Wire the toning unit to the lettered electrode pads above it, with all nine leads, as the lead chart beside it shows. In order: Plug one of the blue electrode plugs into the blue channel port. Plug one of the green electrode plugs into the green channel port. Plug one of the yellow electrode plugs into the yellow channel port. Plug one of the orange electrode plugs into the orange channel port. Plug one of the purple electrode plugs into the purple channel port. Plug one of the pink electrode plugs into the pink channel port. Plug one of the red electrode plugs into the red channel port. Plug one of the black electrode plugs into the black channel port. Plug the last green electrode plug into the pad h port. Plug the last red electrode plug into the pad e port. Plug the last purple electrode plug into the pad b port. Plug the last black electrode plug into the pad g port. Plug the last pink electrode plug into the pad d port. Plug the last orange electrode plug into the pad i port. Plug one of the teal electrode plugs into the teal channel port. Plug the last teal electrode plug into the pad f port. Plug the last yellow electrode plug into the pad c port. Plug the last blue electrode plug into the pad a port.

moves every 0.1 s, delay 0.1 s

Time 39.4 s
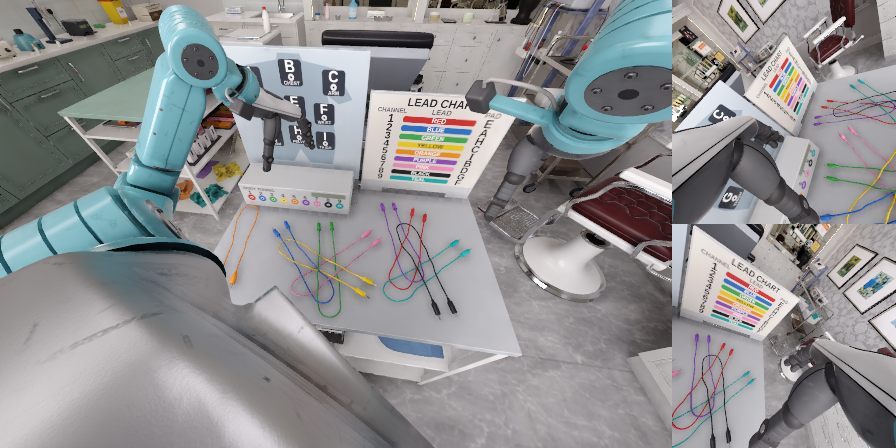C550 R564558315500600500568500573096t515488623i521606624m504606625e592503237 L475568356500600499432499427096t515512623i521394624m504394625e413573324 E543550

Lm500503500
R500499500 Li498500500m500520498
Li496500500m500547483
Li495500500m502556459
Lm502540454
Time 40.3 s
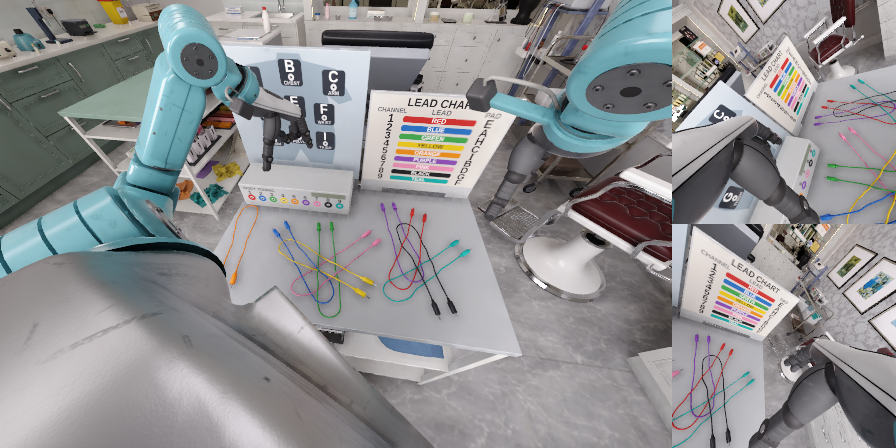C550 R564557315500600500568500573096t515488623i521606624m504606625e592503237 L475568356500600499432499427072t515512623i516395624m506456576e413573324 E543550

R506501489t500506501i500494501m500493500 L496510502502501502500t500494501i499507501e493503491
R516502475t500511501i500489501m500488500 L491524503505502505500t500488501i500511501e485507480
R525504461499497504500t500515501i500486501m500488500 L486537504508502508500t500486500i500514498e481513470
R532507452497493510500t500513500i500488500m500488500 L483545505510502509500t500487496i500513492e486521464
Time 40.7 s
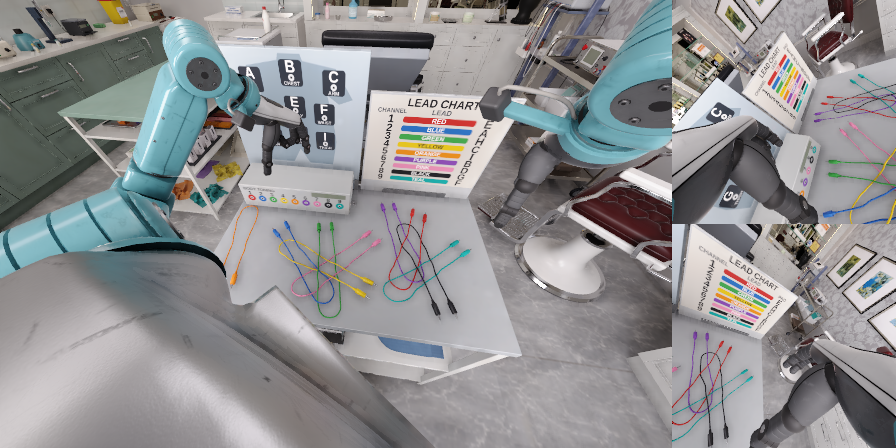C550 R568558309500600500568500573090t515494624i521599625m504600625e596503233 L473574357497600502431499428062t515506624i515402625m506456574e410575319 E543550

R536511450495492511500t500512500i500489500m500488500 L481550507510502509500t500488489i500513485
R536514450495492509500t500513500i500489500m500488500 L480551507509502509500t500488483i501512485
R535517452495492506500t500513500i500488500m500488500 L480552507508502508500t500491486i501510490
R536521453495492504500t500511500i500488500m500488500e516521444 L480553507508503508500t501489492i502510497
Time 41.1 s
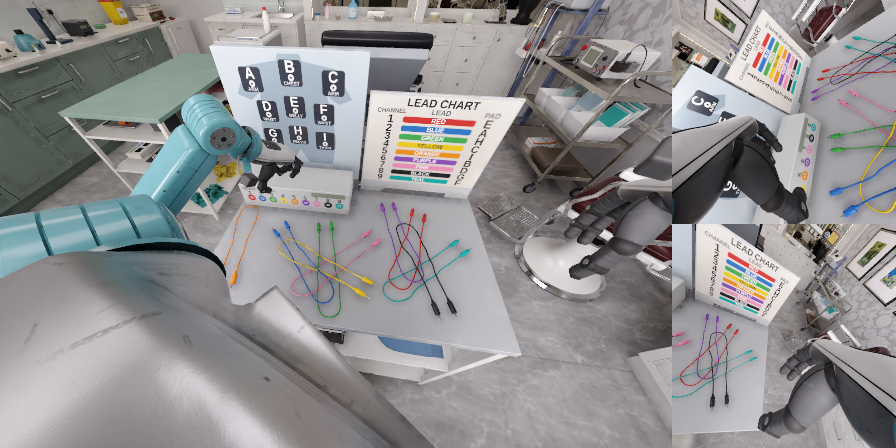C550 R581563288487599495559512580059t515510624i521584626m504585625e612511208 L464594360484597516429500430035t516488614i516421611m506456574e404585302 E543550

R537526456495492501500t500510500i500488500m500488500 L481553507509503508500t501490497i501505499
R536528459496491498500t500509500i500494500m500489500 L482553506509502508500t501491499i500505500
R535532461496490495500t500504500i500494500m500495500 L484552506509502508500t500498500i500504500
R535535463497489492500t500503500m500496500 L486550505509502508500
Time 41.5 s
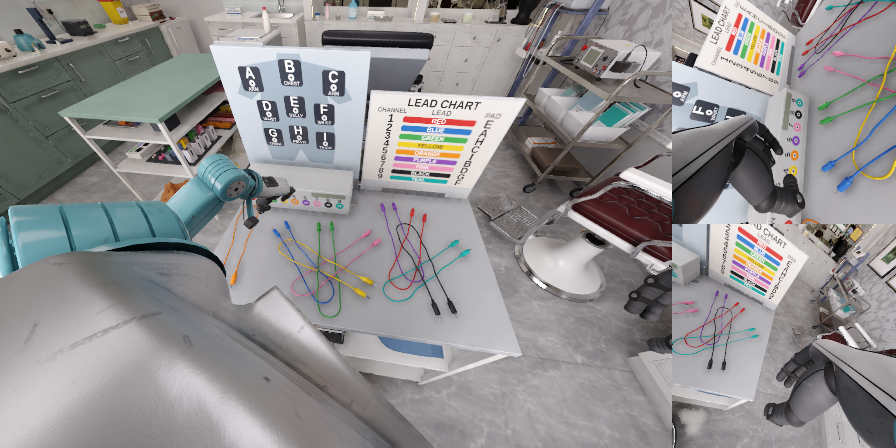C550 R597573269486598487548518586032t515523625i521570626m504570625e618521185 L455617363473592529426500432019t517476606i517430607m506456574e403591284 E543550

R534538465498488489500t500503499i500496499m500498499 L489544504508502506500t500501500
R534540467499488487500t500499500i500499500m500499500 L494536503506502504500t500497500
R532540470500487483500t500502500i500498500m500499500 L497523501503501502500t501496500i500501500
R529540472502485479500t501508498i500494498m500497499 Lt500499499i500503499
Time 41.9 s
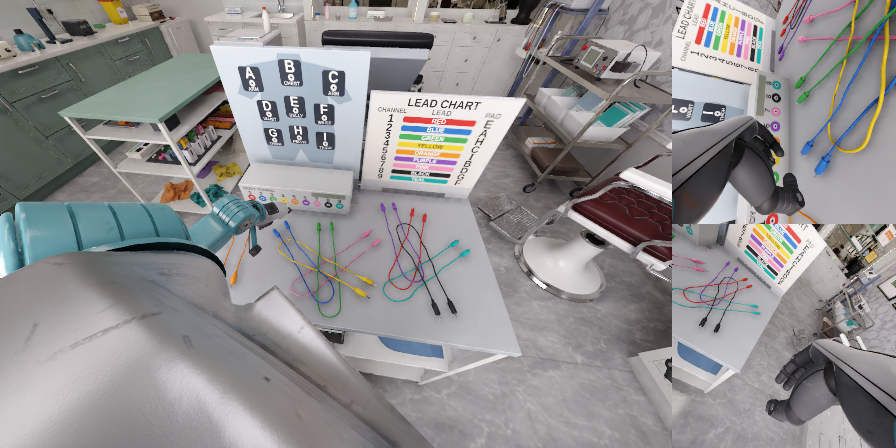C550 R613589253504599483535515593024t515526624i521566625m504566625e616532167 L450636366466585539424500435016t517476606i517433608m506456574e405595274 E543550

R524536477503485478500t500501500i500501500m500501500 L500501500t500501500i500501500
R518529481504487479500t500499500i500502500m500501500 Lt500500499i500502499
R511518488504491485500i500504501 Lt501495499i501504498m500500498
Lt501498500i500499500m500500501
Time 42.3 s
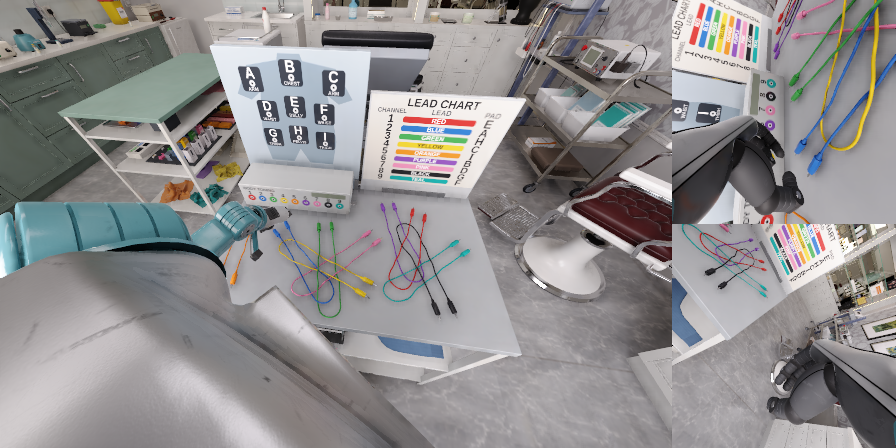C550 R625605243536593491517503598022t515529624i521565625m504566625e611540154 L450638365466585540424500435014t517475606i517434608m506456574e406596273 E543550

R501501500 Lm500500501
Lt500501501
L500501500
L496510497500501500500
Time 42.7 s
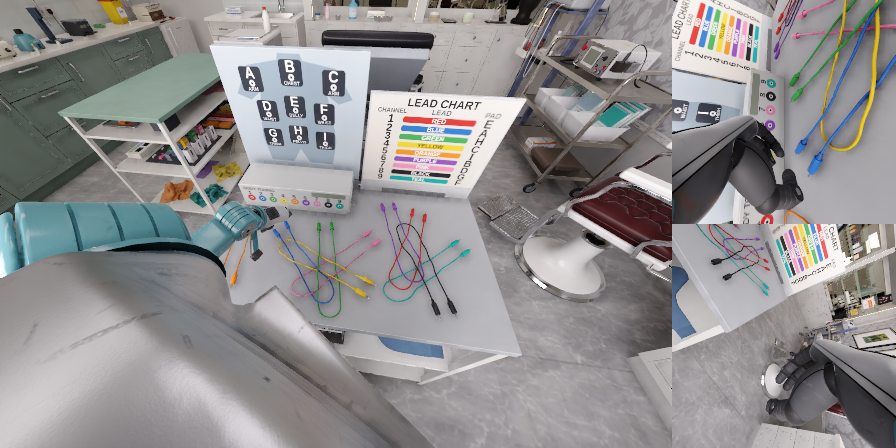C550 R626606242542591494514500599024t515527624i521566625m504566625e609541152 L450638365466585540424500435012t518472606i518433607m506456574e406596273 E543550

L490523493500503500500
L491525493
L497520497
L502513501
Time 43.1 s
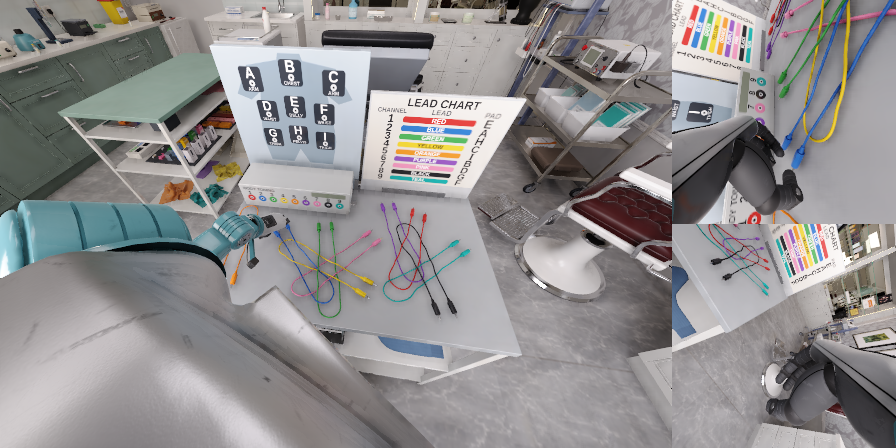C550 R626606242542591494514500599024t515527624i521566625m504566625e610541152 L447645363467585541423500437013t518472607i517433607m506456574e405595270 E543550

L504508503
L504506503
L503506502
L501505502
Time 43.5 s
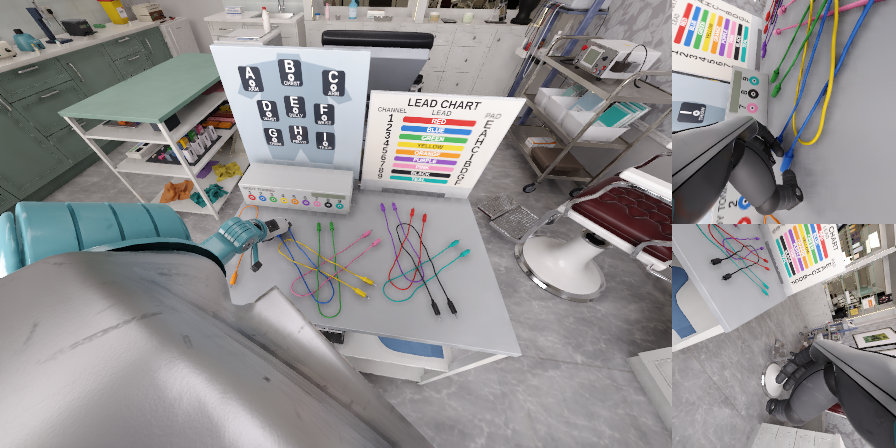C550 R626606242542591494514500599024t515527624i521566625m504566625e610541152 L448650364467585541423500437013t518472607i517433607m506456574e407597271 E543550

L500505501
hold
hold
hold
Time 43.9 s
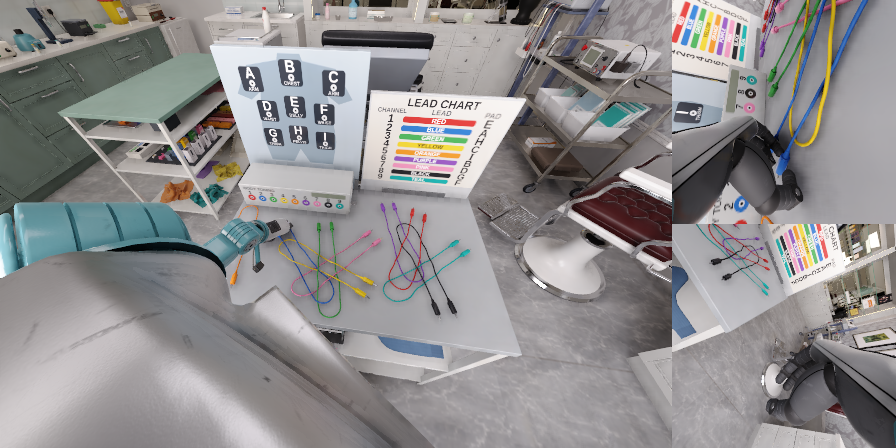C550 R626606242542591494514500599024t515527624i521566625m504566625e610541152 L448651365467585541423500437013t517472606i517433607m506456574e408597271 E543550

Lt500497500i500502500
L500502500t500495500i500505500
hold
Li501505500
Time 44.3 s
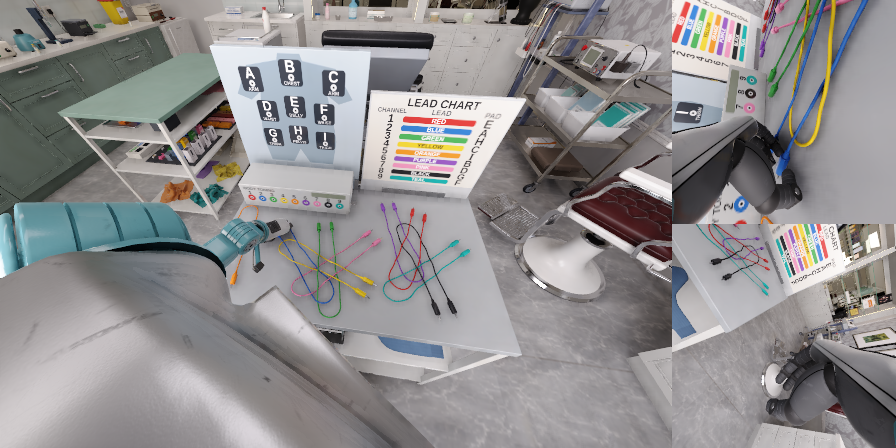C550 R626606242542591494514500599024t515527624i521566625m504566625e610541152 L449652365467585541423501437010t517470606i517435607m506456574e408597271 E543550

Li501504500
Li501504500
Lt500498500i500504501
Lt501497500i500504501
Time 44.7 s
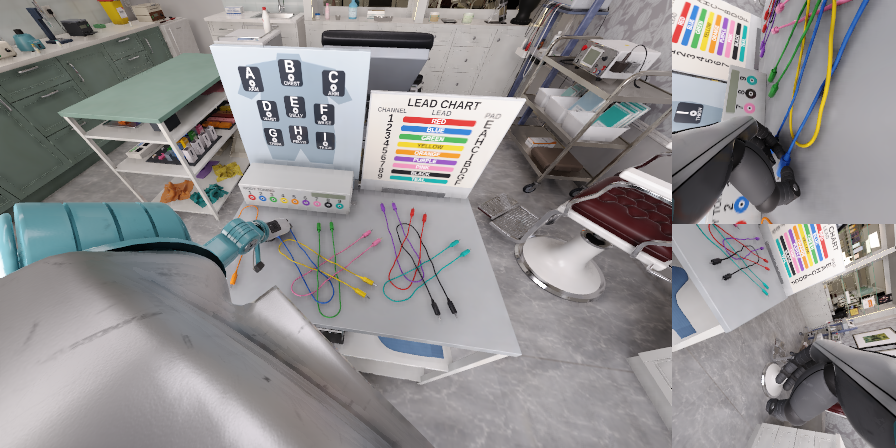C550 R626606242542591494514500599024t515527624i521566625m504566625e610541152 L449651365467585541423501437004t517467606i519439607m506456574e408597271 E543550

Lt501498499i500502499
L499502499t502491495i502508495m500500497
Lt502484491i503514491
Lt502483490i503516490m500500497
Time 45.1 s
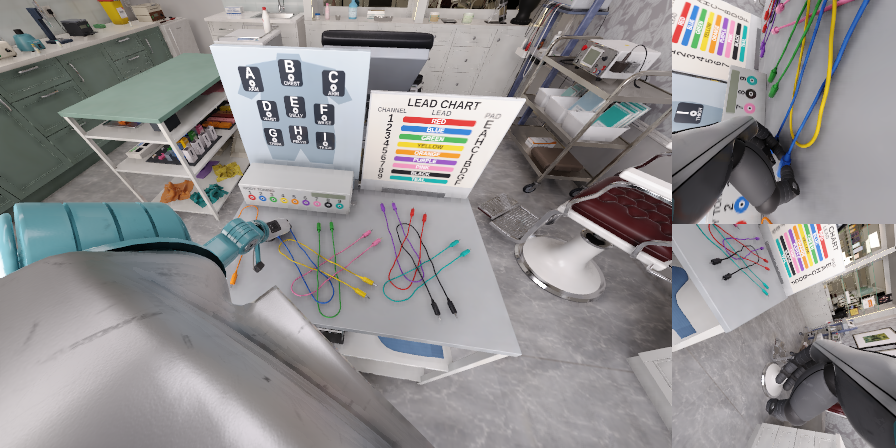C550 R626606242542591494514500599024t515527624i521566625m504566625e610541152 L449651365467585541423501437002t517466606i519441607m506456574e408597271 E543550

Lt502482490i503518490m500500497
Lm500500497
Lt502482489i503518489m500500497
Lm500500497
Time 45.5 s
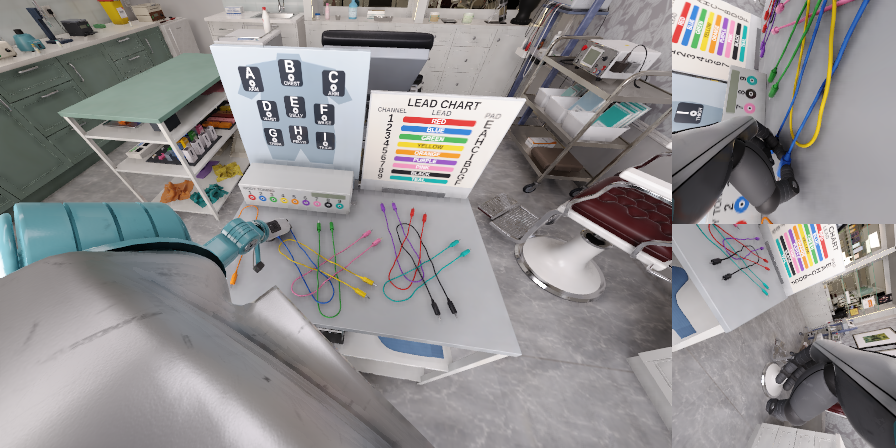C550 R626606242542591494514500599024t515527624i521566625m504566625e609541152 L449651365467585541423501437002t518465606i519441608m506456569e408597271 E543550

hold
L499499500m500500497
L499485500
L498466503t502483490i503516489m500500497
L495451508t501488493i502513492m500500497
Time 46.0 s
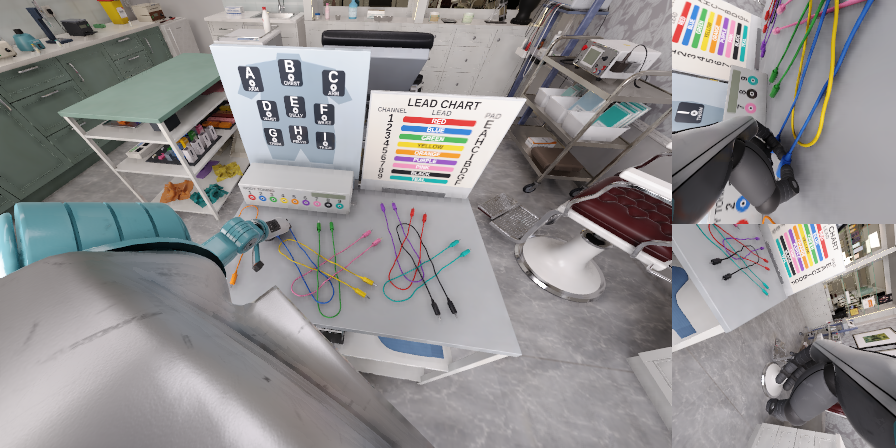C550 R626606242542591494514500599024t515527624i521566625m504566625e610541152 L448649365467585541423500437001t518465606i519442608m506456565e407597271 E543550

L491447514499501501500t501492496i501509495
L488461520492505504500t501490494i502511493m500499499
L487478523484510507500t501487493i502513492
L486494523479514510500t501485492i503514491e487457559
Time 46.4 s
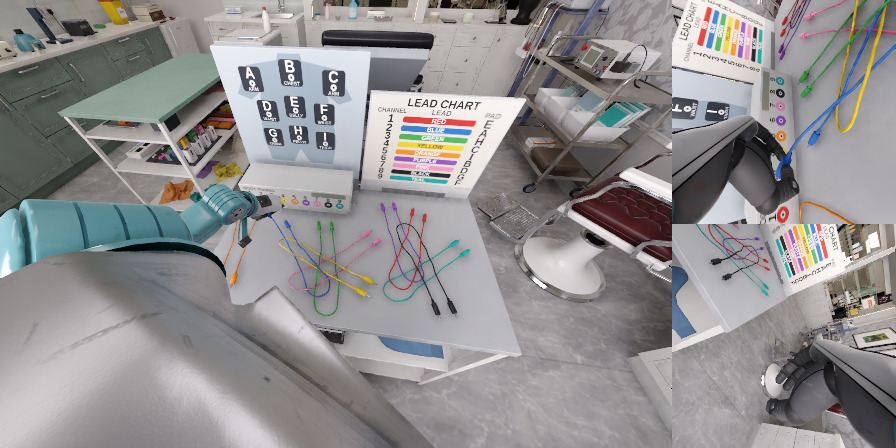C550 R626606242542591494514500599024t515527624i521566625m504566625e610541152 L445629370466586538421495439002t518465606i518442608m506456562e398587282 E543550

L485505522478518510500t501488493i501512492e497461555
L483515521485524505500t503487493i497513491e502473538
L481522519493529498500t505485493i500516490e504488520
L481524515499529489500t505484491i501517488e506505506
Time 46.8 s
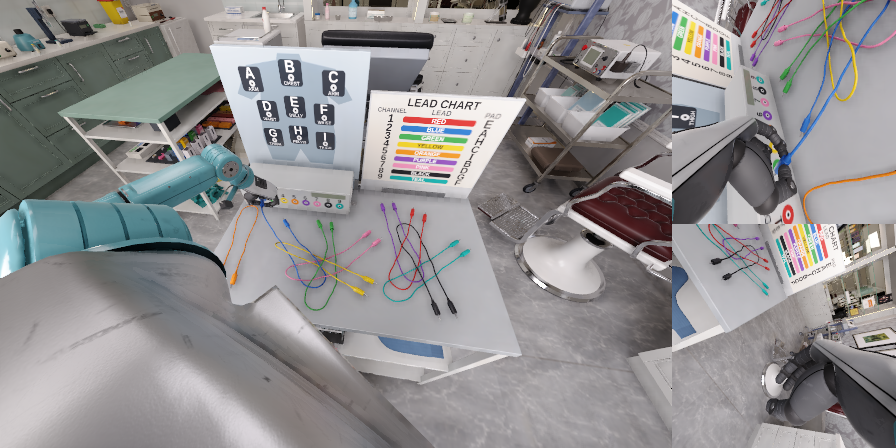C550 R626606242542591494514500599024t515527624i521566625m504566625e609541152 L438631379463590523410472468000t515464605i522442608m506455562e395571304 E543550

L484522513503526483500e511518501
L488520512504522482500
L493517511504517485500
L497510507503510491500t502484492i503516490
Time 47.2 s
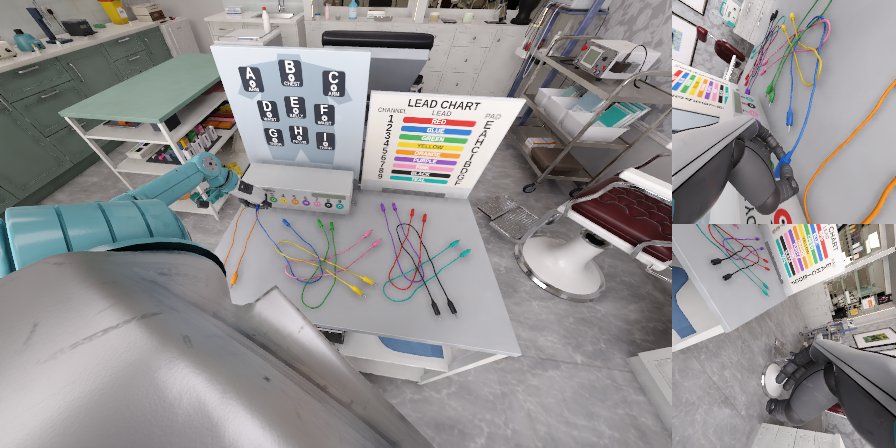C550 R626606242542591494514500599024t515527624i521566625m504566625e610541152 L432641386494594534400492505001t518464605i518442607m506455562e400576307 E543550

Lt502489495i503512493m500499499
Lt501493497i502509495
Li499508495
hold
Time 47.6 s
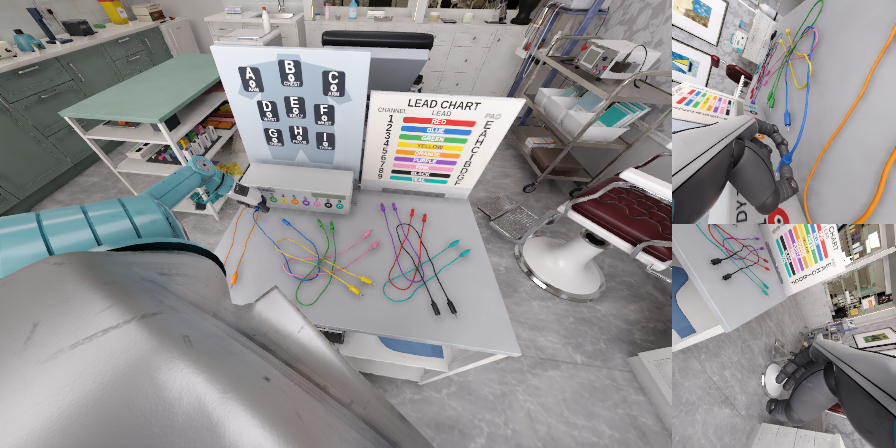C550 R626606242542591494514500599024t515527624i521566625m504566625e610541152 L432643388505593536401500513001t517464605i524443608m506454562e404579310 E543550

Lt502493497m500501501
hold
hold
hold
